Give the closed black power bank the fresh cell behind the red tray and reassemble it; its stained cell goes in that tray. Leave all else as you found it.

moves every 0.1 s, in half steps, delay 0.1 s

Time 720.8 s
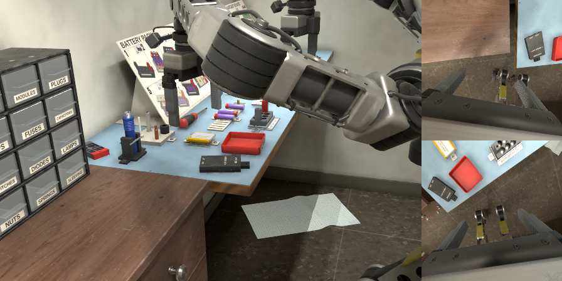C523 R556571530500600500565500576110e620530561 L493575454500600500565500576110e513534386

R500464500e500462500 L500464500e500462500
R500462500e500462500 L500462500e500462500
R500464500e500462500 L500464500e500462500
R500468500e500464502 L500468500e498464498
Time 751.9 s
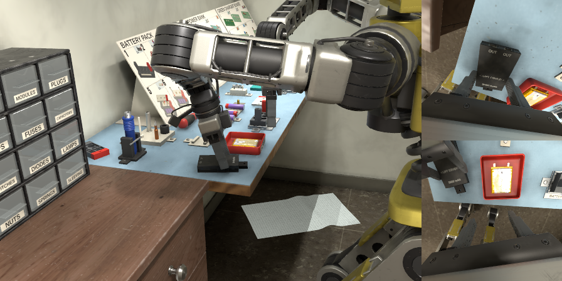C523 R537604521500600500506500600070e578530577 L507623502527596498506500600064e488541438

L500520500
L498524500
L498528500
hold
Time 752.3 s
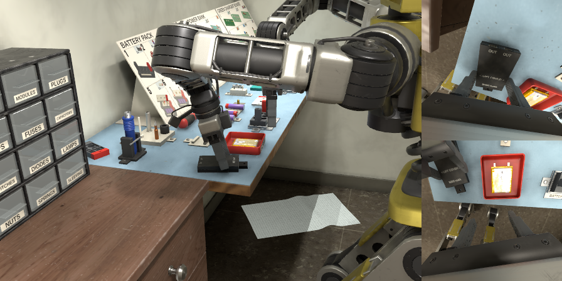C523 R537604521500600500506500600070e578530577 L507623502527596498507500600064e488541438

L498522500
L498514500e501498504
L498504500
L498492500
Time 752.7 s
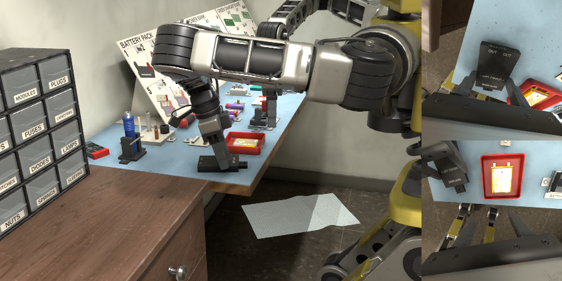C523 R537604521500600500506500600070e578530577 L507623502527596498507500600064e488541438

L492486501
L490482501
L488486500
L490492501
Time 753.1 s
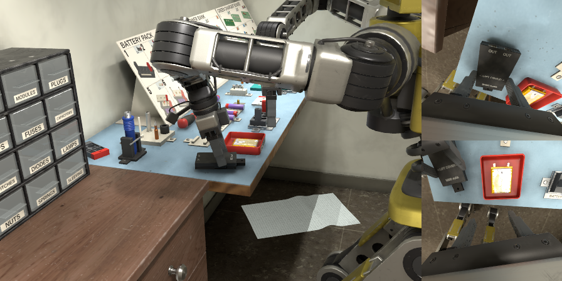C523 R537604521500600500506500600070e578530577 L505621503527596498506500600064e488539437

L494496501
hold
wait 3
L502502500
L504506499
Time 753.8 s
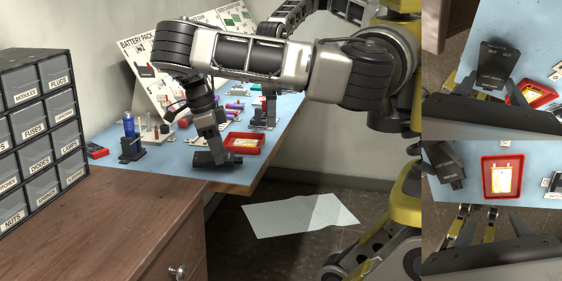C523 R537604521500600500506500600070e578530577 L504620503527596498506500600064e488539437

L508510499
L512514500
L510512499
L506508499500500498512
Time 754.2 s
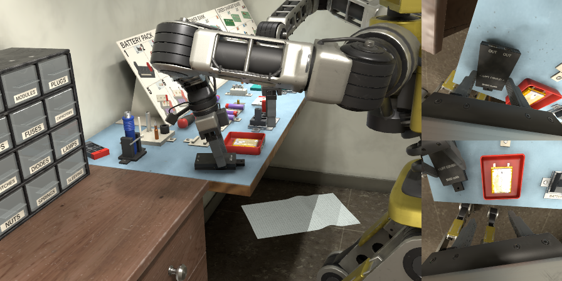C523 R537604521500600500506500600070e578530577 L506622503527596498507500600064e488540438

L504504499
L502500500
L500490500
L500476500
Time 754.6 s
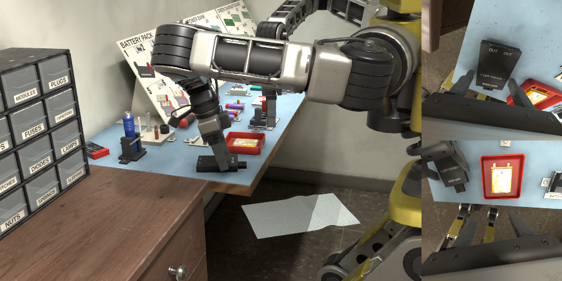C523 R537604521500600500506500600070e578530577 L507623502528596498507500600076e488541438

L502454500
L508436499
L516426498e508454487
L524424499
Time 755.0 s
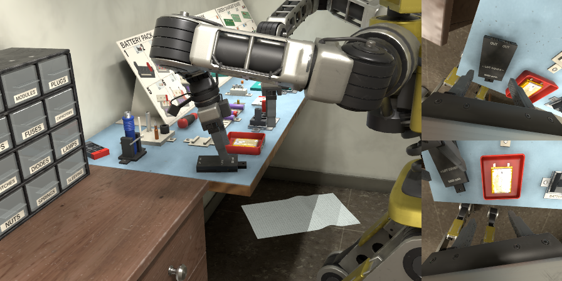C523 R537604521500600500506500600070e578530577 L508614502528596498506500600076e489536436

L526430499
L525440497500500500500
L518458498
L512474500
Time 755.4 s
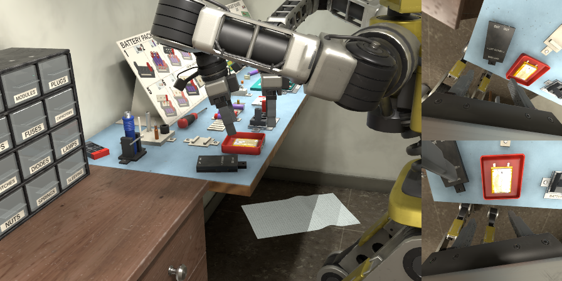C523 R537604521500600500506500600070e578530577 L513599502527596498506500600076e491528433

hold
hold
L500500500
hold
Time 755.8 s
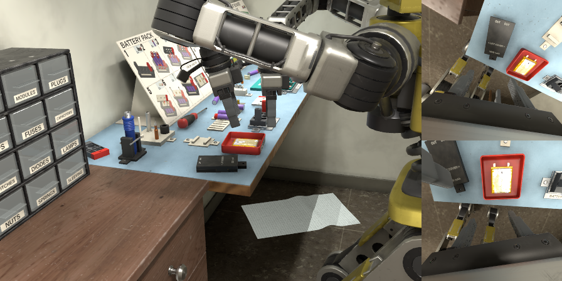C523 R537604521500600500506500600070e578530577 L514596502527596498506500600076e491526433

hold
hold
hold
hold
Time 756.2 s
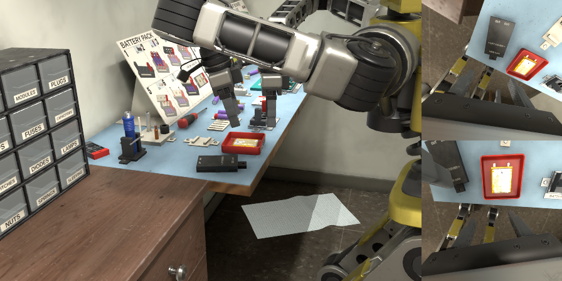C523 R537604521500600500506500600070e578530577 L514596502528596498506500600076e491526433

hold
hold
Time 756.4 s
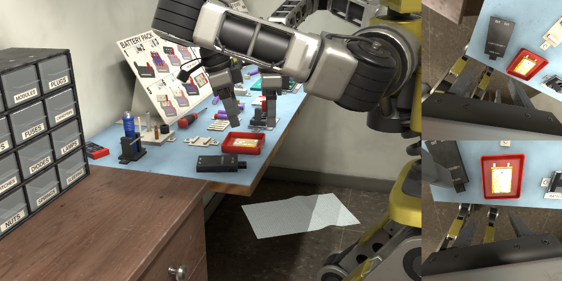C523 R537604521500600500506500600070e578530577 L514596502527596498506500600076e491526433

hold
hold
hold
hold
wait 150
done
